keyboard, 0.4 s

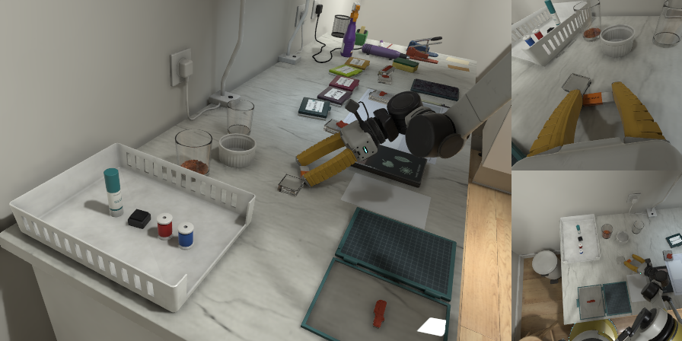R 153 492 754, -80 59 -9, -10 1 99, 59. Camera 509, 5 55 83, 100 -9 0

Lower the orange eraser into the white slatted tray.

> a4 r23 s3 k1 x5
